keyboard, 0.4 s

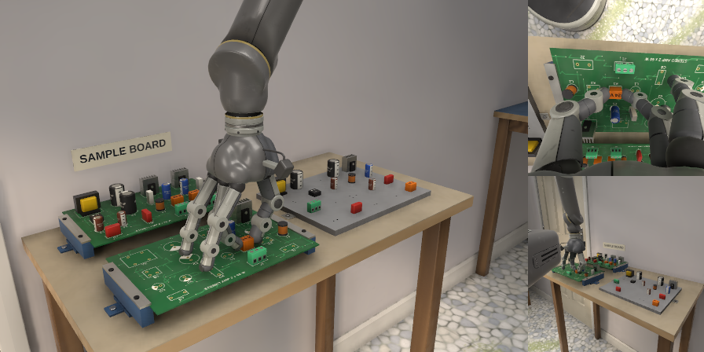R -38 355 694, -2 100 -2, -79 -3 -62, 17, tips 0 -22 175, 30 94 177, 0 18 178, -30 95 176. Base. Camera 404, -1 34 94, 100 2 0

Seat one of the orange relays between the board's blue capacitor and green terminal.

> f1 thumb 0 -10 3 middle 0 16 5
